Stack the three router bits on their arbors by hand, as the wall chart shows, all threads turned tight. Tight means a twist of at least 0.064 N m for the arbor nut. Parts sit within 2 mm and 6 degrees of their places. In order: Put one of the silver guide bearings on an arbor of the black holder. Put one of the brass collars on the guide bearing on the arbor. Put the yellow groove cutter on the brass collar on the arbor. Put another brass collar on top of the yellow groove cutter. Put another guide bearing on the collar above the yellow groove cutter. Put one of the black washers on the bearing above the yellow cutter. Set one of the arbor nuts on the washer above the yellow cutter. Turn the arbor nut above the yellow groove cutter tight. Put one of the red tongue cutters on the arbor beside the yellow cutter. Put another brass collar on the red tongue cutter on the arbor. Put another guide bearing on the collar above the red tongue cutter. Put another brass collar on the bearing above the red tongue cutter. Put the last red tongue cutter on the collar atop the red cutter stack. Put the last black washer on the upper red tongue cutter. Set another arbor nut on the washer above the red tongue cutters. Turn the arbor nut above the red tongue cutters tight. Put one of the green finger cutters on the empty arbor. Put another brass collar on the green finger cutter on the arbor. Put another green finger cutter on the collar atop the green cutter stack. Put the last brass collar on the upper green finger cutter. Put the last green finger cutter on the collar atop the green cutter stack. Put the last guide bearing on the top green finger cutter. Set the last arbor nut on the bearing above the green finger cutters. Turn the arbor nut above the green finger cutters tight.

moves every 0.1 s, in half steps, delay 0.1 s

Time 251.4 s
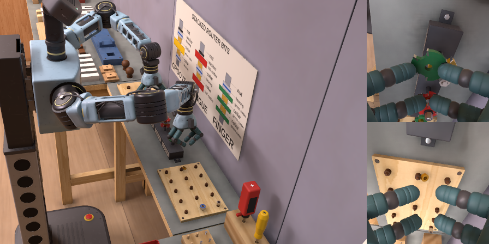C535 R523738549500596472598506521014t519485609i519515609m481514608r481486608e490660500 L492730615509599486585500553020t519517609i519481610m481491605r481509605e434661680

R506528434495630503500 L570492361499498498500
R507526440495628503500 L570496361499498498500
R507524447495620503500 L567496364
R506522454496606502500 L564498370498498496500
R505522466497586504500 L559498382498498496500
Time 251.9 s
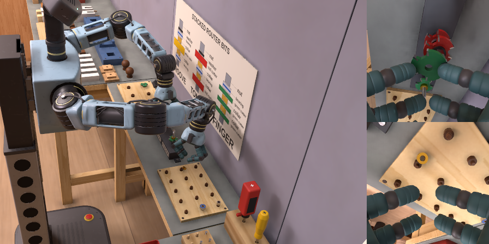C535 R524743538476595479582508443014t519485609i519515609m481514608r481486608e489667494 L505729588508599486584501554020t519517609i519481610m481491605r481509605e452663654

R504524478499562503500 L549500398
R503524487498540501500 L540504421
L527514448498498496500
R497506499 L517518471t500495497i500511493
hold
